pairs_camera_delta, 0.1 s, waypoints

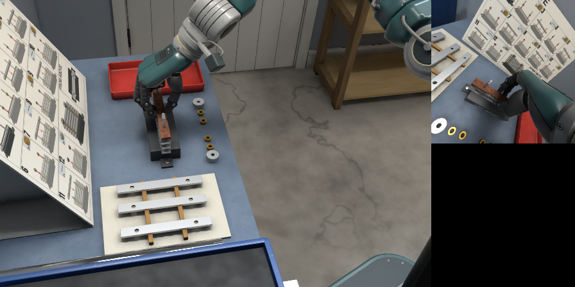R -110 -69 1048, -5 70 72, -98 11 -18, 13, tips 15 32 124, 23 60 126, 6 60 125, -10 41 56, -22 42 51. Camera 782, 5 -70 -72

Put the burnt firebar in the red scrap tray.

position x=+2 y=-23 z=-24 rotation rx=-0.1 ry=+0.0 rz=-0.4 grip=-12 thumb thumb_x=+2 thumb_y=+16 thumb_z=-5 index index_x=-1 index_y=-10 index_z=-4 middle middle_x=-1 middle_y=-7 middle_z=-3 ring ring_x=+0 ring_y=+1 ring_z=-1 little little_x=+1 little_y=-1 little_z=+0
